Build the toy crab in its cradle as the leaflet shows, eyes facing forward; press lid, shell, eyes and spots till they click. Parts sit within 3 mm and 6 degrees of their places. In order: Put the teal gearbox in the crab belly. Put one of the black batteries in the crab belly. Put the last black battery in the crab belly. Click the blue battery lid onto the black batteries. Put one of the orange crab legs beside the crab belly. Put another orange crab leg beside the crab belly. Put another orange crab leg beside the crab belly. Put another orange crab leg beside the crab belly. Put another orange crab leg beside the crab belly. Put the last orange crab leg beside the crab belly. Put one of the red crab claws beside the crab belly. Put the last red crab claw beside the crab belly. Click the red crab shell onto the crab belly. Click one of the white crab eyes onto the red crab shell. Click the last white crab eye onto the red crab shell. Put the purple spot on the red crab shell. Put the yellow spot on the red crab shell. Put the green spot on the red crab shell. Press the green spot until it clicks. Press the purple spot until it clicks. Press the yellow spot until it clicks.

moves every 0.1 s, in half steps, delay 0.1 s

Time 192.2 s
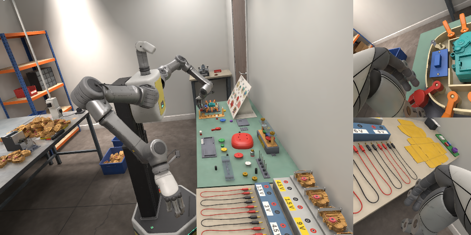C523 R478659413500600500535500406023t515531634i526570636m507570635r489543571e407550463 L534688746498600504546504412045t513482634i526421635m507420635r489455564e493577748

L506428471500476500500t499504500r500501505
L510418448500458500500t500501500m500497500
L514430425498440500500r500500502
L518454408498426500500t500499500
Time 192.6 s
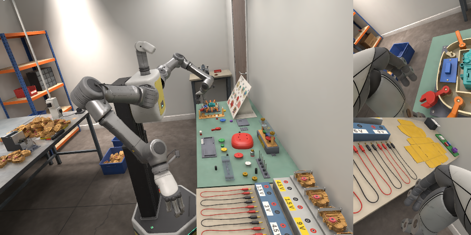C523 R478659413500600500535500406023t515531634i526570636m507570635r489543571e407550463 L535675741499600504560504420059t512487634i526412635m507412635r489457570e493573748

L519478400498420500500e555520477
L519492400498418500500
L519498400498418500500
L518500398498418500500
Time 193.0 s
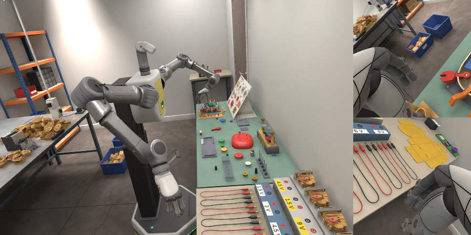C523 R478659413500600500535500406023t515531634i526570636m507570635r489543571e407550463 L539668721498600502593502462058t513486634i526412635m507412635r489457571e502576744

L516500398498418498500
L519500400498418498500
L519502400498418498500
L518502398498416498500
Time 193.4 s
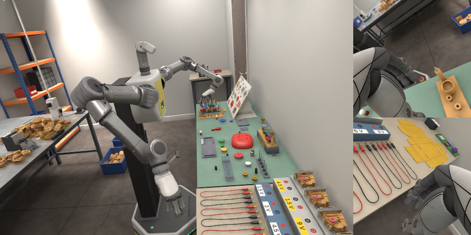C523 R478659413500600500535500406023t515531634i526570636m507570635r489543571e407550463 L544668698498600501597502526058t513486634i526412635m507412635r489457571e508583741

L516502398498416498500
L516506398498418498500e500508500
L517524400497418496500
L518544398499418496500
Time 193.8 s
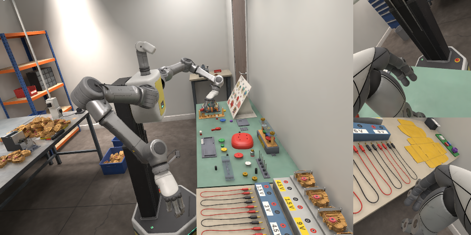C523 R478659413500600500535500406023t515531634i526570636m507570635r489543571e407550463 L547669677499600501567500574058t513486634i526412635m507412635r489457571e509585741

L519566400500416498500
L519580400498418498500
L516574408497424496500
L512556419497434496500
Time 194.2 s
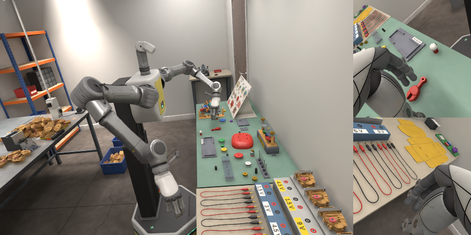C523 R478659413500600500535500406023t515531634i526570636m507570635r489543571e407550463 L551681659499600501522499597058t513486634i526412635m507412635r489457571e511591739

L507532444497454496500
L503514467497474496500
hold
L498500498
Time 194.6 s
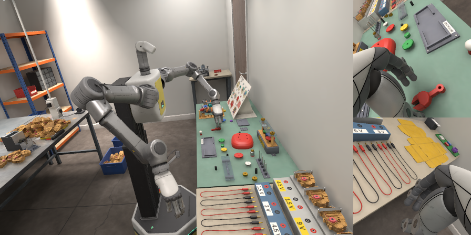C523 R478659413500600500535500406023t515531634i526570636m507570635r489543571e407550463 L554689647500600500487500599058t513486634i526412635m507412635r489457571e517594734

hold
L498500500500500500500
hold
hold
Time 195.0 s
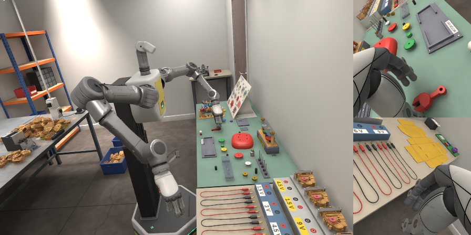C523 R478659413500600500535500406023t515531634i526570636m507570635r489543571e407550463 L554689646500600500487500599058t513486634i526412635m507412635r489457571e517594734

L498504500t500499500i500501500m500501500
L498510500t501496500i500505500m500504500
L498518500t501495500m500505500
L500522502i500505500m500505500
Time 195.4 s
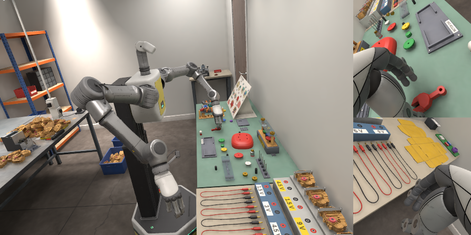C523 R478659413500600500535500406023t515531634i526570636m507570635r489543571e407550463 L553690646500600500487500599056t513485634i526413635m507413635r489457571e517595734

L500524502t501496500i500505500m500505500
L498524500t501496500i500505500m500505500
L498520500t501496500i500505500m500505500
L498512500t501496500i500505500m500505500
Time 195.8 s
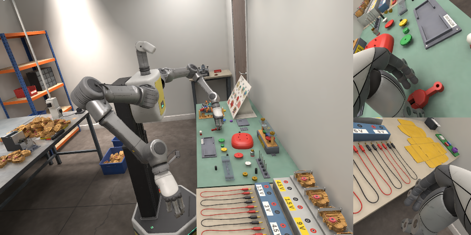C523 R478659413500600500535500406023t515531634i526570636m507570635r489543571e407550463 L554696646500600500487500599042t514479634i526421635m507421635r489457571e518599733

Lt501496500i500505500m500505500
Lt501496500i500505500m500505500
Lt501496500i500505500m500505500
Lt501496500i500505500m500505500
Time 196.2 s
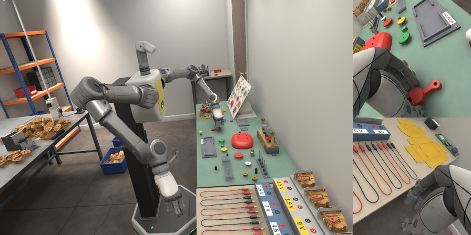C523 R478659413500600500535500406023t515531634i526570636m507570635r489543571e407550463 L554697646500600500487500599031t514474634i526427636m507427635r489457571e518600733

Lt500501500i500506500m501500500
Lt500501500i500506500m500499500
L498500502t500496499i499501499m500502499
Lt501487498i499502499m500506499r500500498
